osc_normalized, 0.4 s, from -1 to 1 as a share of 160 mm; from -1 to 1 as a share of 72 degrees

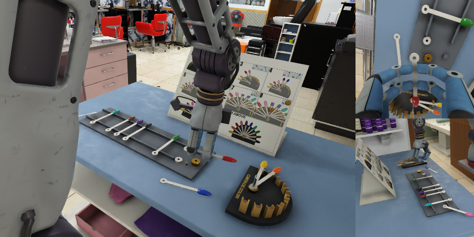R 715 -27 79, 0 1 -100, 97 25 0, 3, tips 18 -9 130, 18 10 130, -18 10 130, -18 -10 130. Base. Camera 267 -215 437, 76 45 -48, 54 -84 6

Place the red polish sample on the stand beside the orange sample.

[0.215, -0.641, 0.021, 0.003, -0.001, 0.312, 1.00, 0.000, 0.006, -0.006, 0.000, -0.006, -0.006, 0.000, -0.006, 0.000, 0.000, 0.006, -0.006, 0.000, 0.000, 0.000]
